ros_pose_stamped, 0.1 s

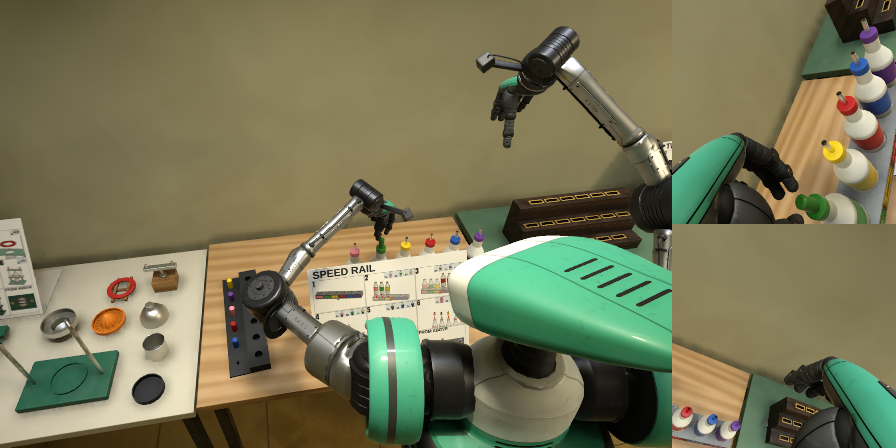R 496 -58 606, 0 0 -100, 100 -9 0, 96, tips 15 -12 123, 21 106 124, 4 106 125, -13 107 122, -28 104 102. L 561 170 243, 1 5 -100, -87 49 2, 19, tips 15 -29 124, 24 -62 125, 6 -64 125, -10 -42 57, -22 -41 52. Base. Camera -322 283 1049, 75 1 -66, 1 -100 0
right_pose: {position: {x: 0.4964, y: -0.0575, z: 0.6060}, orientation: {x: -0.737, y: -0.675, z: 0.002, w: 0.001}}
right_gripper: {position: 0.0960}
right_thumb: {thumb_x: 0.0149, thumb_y: -0.0120, thumb_z: 0.1231}
right_index: {index_x: 0.0211, index_y: 0.1056, index_z: 0.1242}
right_middle: {middle_x: 0.0040, middle_y: 0.1063, middle_z: 0.1253}
right_ring: {ring_x: -0.0125, ring_y: 0.1067, ring_z: 0.1216}
right_little: {little_x: -0.0281, little_y: 0.1044, little_z: 0.1022}
left_pose: {position: {x: 0.5613, y: 0.1704, z: 0.2434}, orientation: {x: -0.504, y: 0.864, z: 0.021, w: 0.016}}
left_gripper: {position: 0.0193}
left_thumb: {thumb_x: 0.0150, thumb_y: -0.0286, thumb_z: 0.1244}
left_index: {index_x: 0.0244, index_y: -0.0619, index_z: 0.1249}
left_middle: {middle_x: 0.0059, middle_y: -0.0637, middle_z: 0.1251}
left_ring: {ring_x: -0.0104, ring_y: -0.0420, ring_z: 0.0571}
left_little: {little_x: -0.0221, little_y: -0.0409, little_z: 0.0518}
base: {forward: 0.0000, left: 0.0000, turn_left: 0.000}

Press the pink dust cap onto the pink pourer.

right_pose: {position: {x: 0.4963, y: -0.0576, z: 0.6059}, orientation: {x: -0.737, y: -0.675, z: 0.002, w: 0.001}}
left_pose: {position: {x: 0.5562, y: 0.2001, z: 0.2593}, orientation: {x: -0.573, y: 0.819, z: 0.020, w: 0.018}}
left_gripper: {position: 0.0279}
left_thumb: {thumb_x: 0.0151, thumb_y: -0.0247, thumb_z: 0.1243}
left_index: {index_x: 0.0244, index_y: -0.0671, index_z: 0.1249}
left_middle: {middle_x: 0.0059, middle_y: -0.0676, middle_z: 0.1251}
left_ring: {ring_x: -0.0099, ring_y: -0.0401, ring_z: 0.0626}
left_little: {little_x: -0.0210, little_y: -0.0389, little_z: 0.0563}
base: {forward: 0.0000, left: -0.0001, turn_left: 0.000}
